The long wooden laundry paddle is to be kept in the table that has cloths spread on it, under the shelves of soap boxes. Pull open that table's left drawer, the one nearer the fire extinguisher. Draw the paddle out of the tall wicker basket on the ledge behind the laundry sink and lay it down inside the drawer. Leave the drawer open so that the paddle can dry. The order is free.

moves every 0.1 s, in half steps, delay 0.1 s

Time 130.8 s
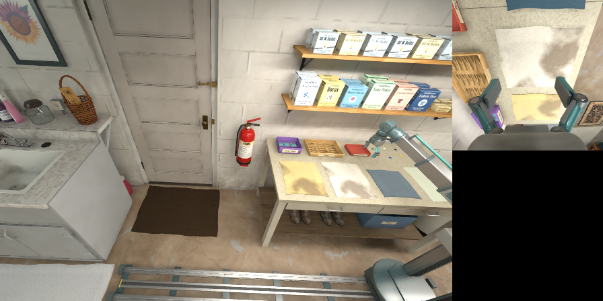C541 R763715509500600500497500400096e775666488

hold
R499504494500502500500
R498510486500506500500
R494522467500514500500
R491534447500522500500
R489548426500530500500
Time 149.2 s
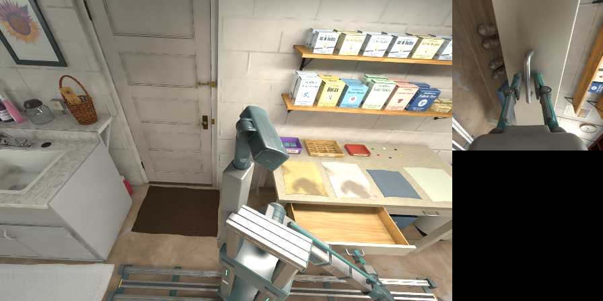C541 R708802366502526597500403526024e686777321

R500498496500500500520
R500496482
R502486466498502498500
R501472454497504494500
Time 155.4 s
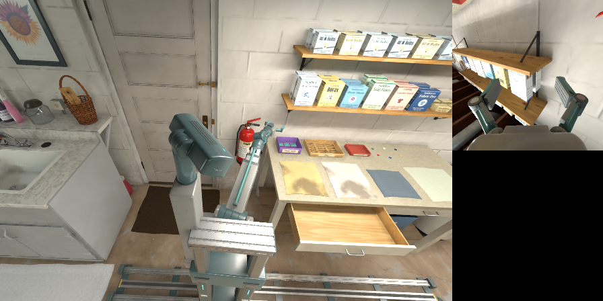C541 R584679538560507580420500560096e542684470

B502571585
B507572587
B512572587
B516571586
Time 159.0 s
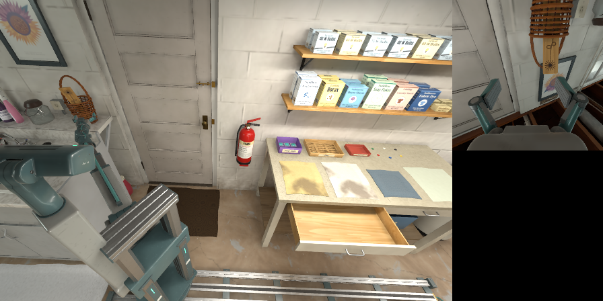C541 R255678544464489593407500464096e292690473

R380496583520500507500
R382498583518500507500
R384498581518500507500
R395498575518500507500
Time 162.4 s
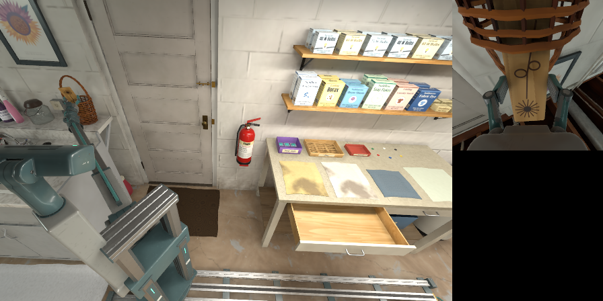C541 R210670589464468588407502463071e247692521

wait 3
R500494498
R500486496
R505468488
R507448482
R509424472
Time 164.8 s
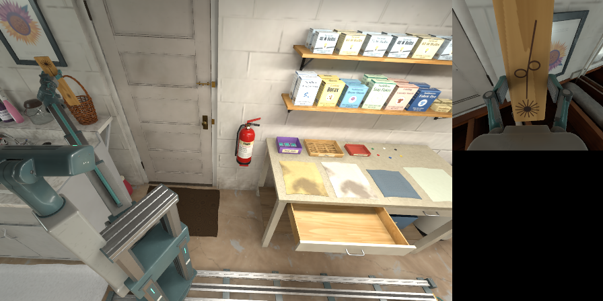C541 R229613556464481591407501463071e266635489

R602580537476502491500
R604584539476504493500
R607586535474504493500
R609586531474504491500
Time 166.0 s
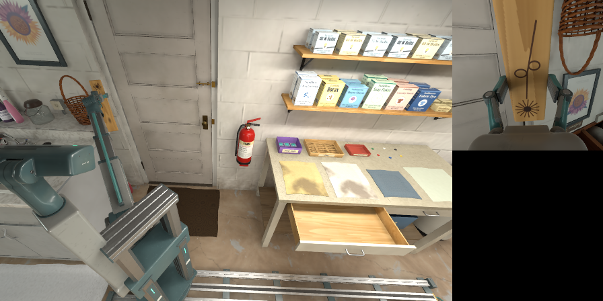C541 R283655568469527591405500467071e312651496

R615582485472504491500
R613582479472504491500
R613580475474504491500
R610578469474502491500
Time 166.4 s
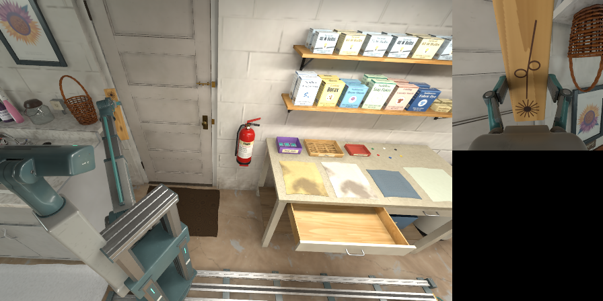C541 R302669566472542586405500469071e327656496

R606574467474502491500
R594566468476502493500
R579554474480504493500
R557540479486502495500
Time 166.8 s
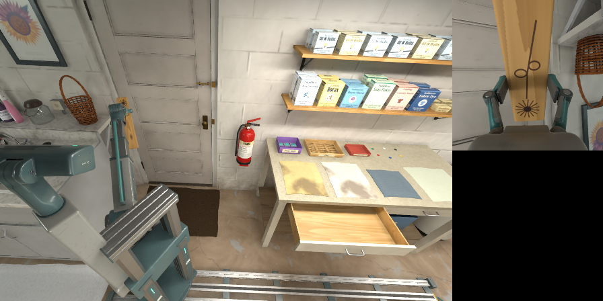C541 R321683560475557578405500470071e344662493

R539526486490502496500
R520514491
hold
hold
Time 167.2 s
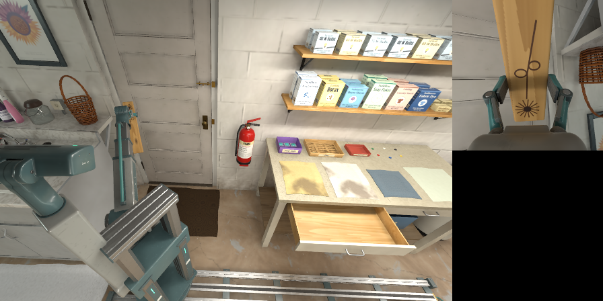C541 R328687558477561576404501471071e347663493

hold
hold
B498499496
B496497489
B493495481
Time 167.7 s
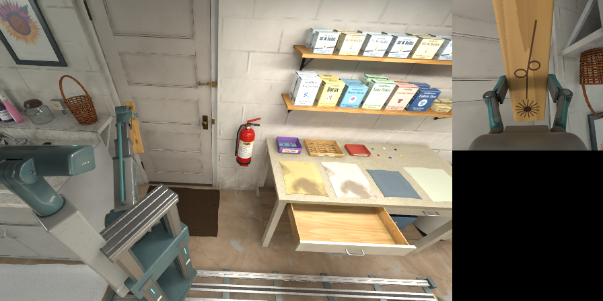C541 R329688558478562576404501471071e348663493

B490494474
B488492467
B486489459
B483487452
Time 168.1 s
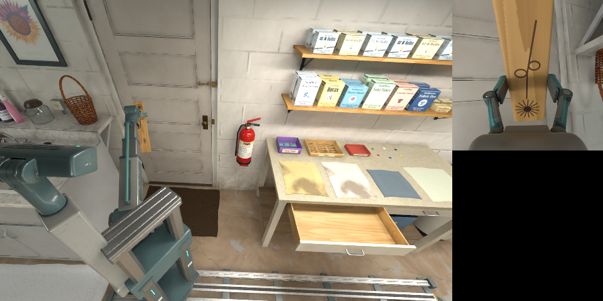C541 R347687561483561577402501478071e362663496

B480484446
B478481440
B476478435
B475475430
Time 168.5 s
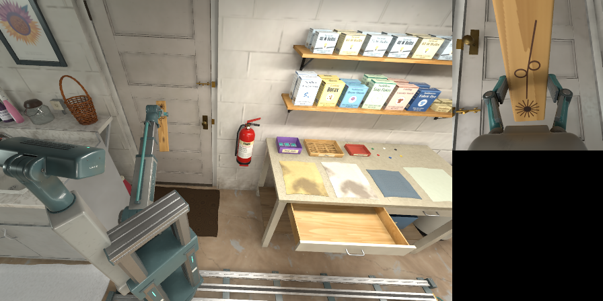C541 R395688567497562579400501496071e403663500

B475471426
B475467422
B475465419
B476462417
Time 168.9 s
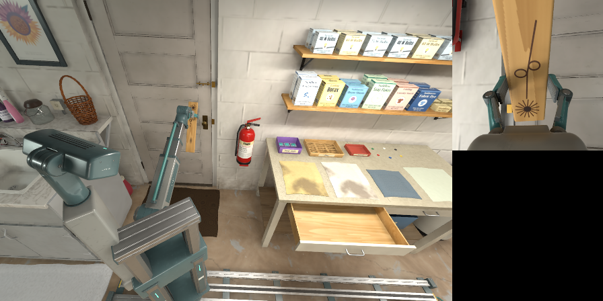C541 R456688565514562577402501518071e450663498

B479459415
B481457414
B483457414
B486456415
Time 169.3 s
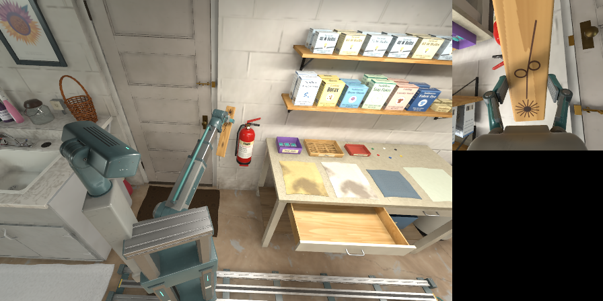C541 R516688554531562572408500539071e489663491

B490456416
B493457418
B495458421
B498461424
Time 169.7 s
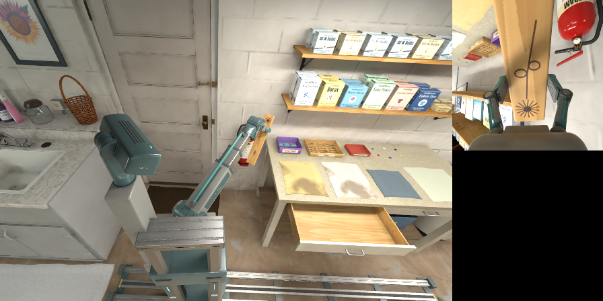C541 R579688529548562563420500560071e538663476

B500464428
B502467433
B504470439
B504474444
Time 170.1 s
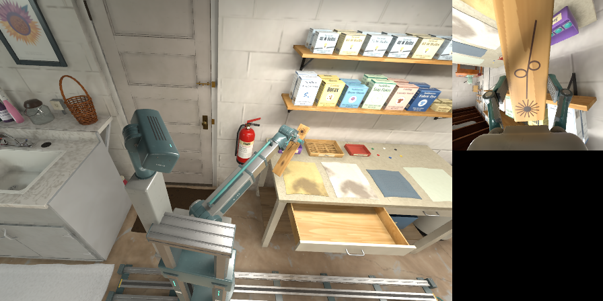C541 R627687500560561551435500576071e575663456

B505477450
B505481457
B504484464
B504488471
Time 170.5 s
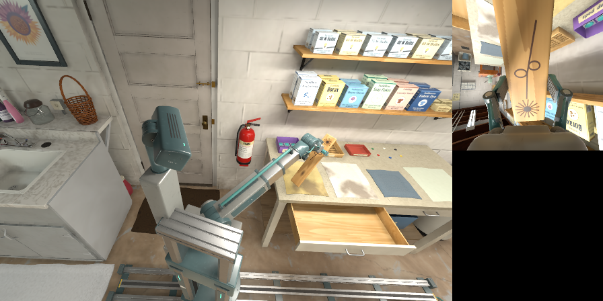C541 R656688476567562541447500585071e598663440

B504492478
B502495486
hold
hold
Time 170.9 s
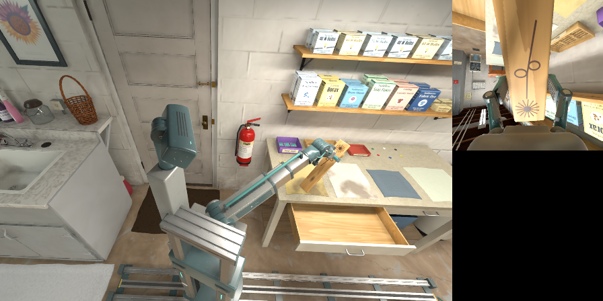C541 R667688464570562536453501588071e607663433

hold
hold
hold
hold
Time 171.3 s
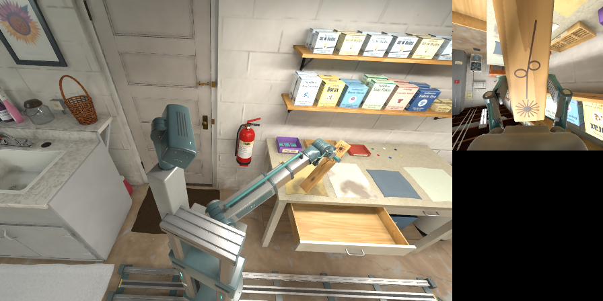C541 R667687464570561536454501589071e607663433

hold
R505506495500502502500
R511516488499502506500
R523532479498504510500
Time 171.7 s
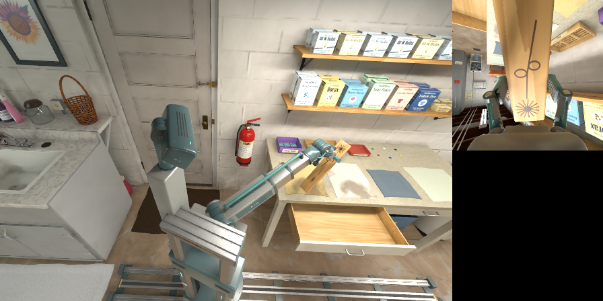C541 R667688464570562536454501589071e607663433

R534548467496506516500
R547566456495510521500
R558582446494512525500
R566594437493514529500
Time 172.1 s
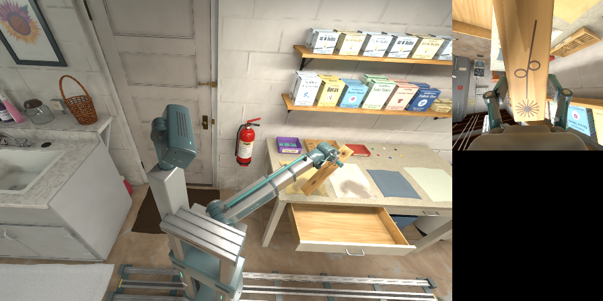C541 R674697458565569532458498591071e617668430

R569598434493514531500
R571600433493514531500
R571602433493516531500
R571602433491516531500
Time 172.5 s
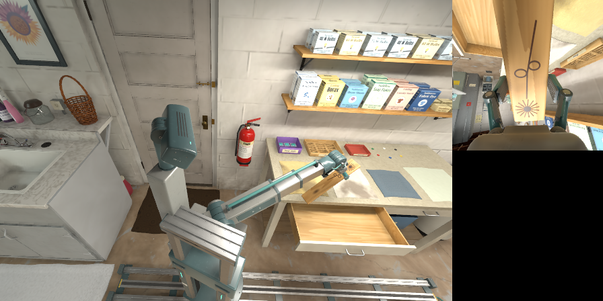C541 R684711448556579525464495593071e630674426

R571600433491516531500
R571600433493514531500
R571600433493514531500
R571600433493514531500
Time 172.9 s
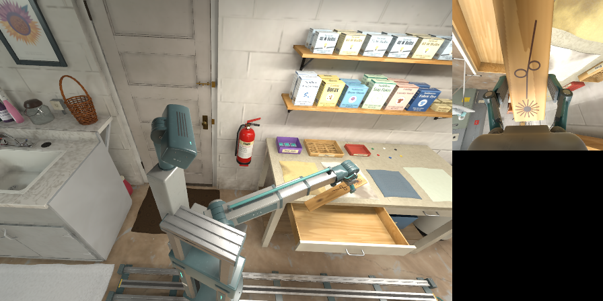C541 R696728437543588517474494596071e648684421

R571600435493516531500
R571600433493516531500
R569600434493516531500
R569602434493514531500
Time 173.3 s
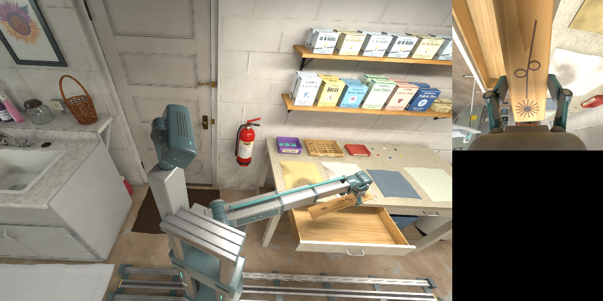C541 R708745426528595511483494598071e668695415

R564602439493514531500
R558608448493514529500
R549614458494512527500
R536622471494512525500
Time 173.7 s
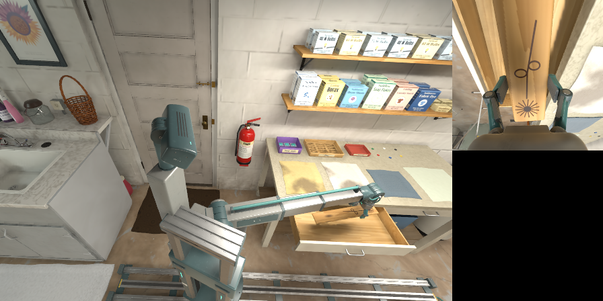C541 R719763416511599505493496600071e688708409

R525626479494510523500
R517628490495510519500
R511624496496508518500
R506614499497506514500
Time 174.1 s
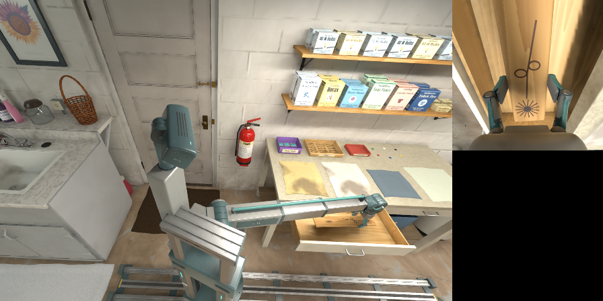C541 R724784412498600502499498600071e701726407

R504602501498504510500
R502582500499502506500
R500562500
R500542500
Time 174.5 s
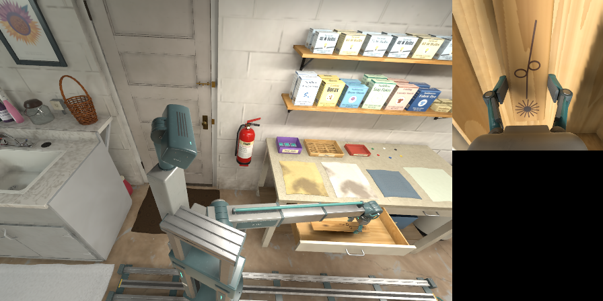C541 R725802412492600500503500600071e705742408

R500526500
R500514500
R500506500500500502500
hold
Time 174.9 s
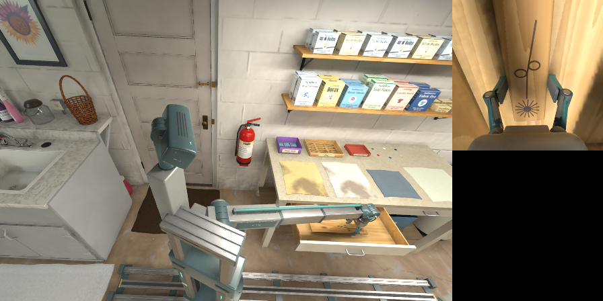C541 R725808412492600500503500600071e705748408

hold
hold
R500502500
R500508500
R500512500
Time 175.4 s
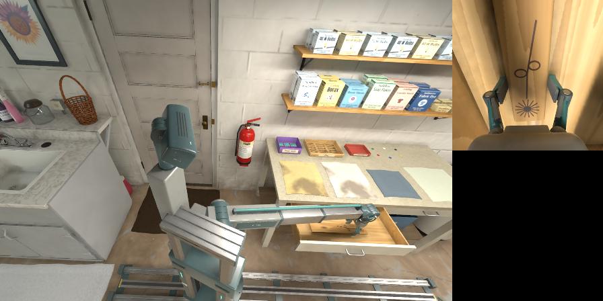C541 R725808412491600500503500600071e706748408

R500512500
R500512500
R500512500
R500512500
